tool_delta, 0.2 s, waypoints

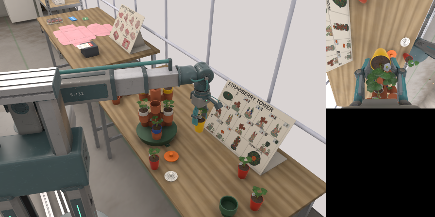R 148 765 962, 0 100 0, -72 0 -69, 48. Base. Camera 1729, -1 59 81, 100 2 0

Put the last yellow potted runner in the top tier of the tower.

R437514470500500502497 B500500500
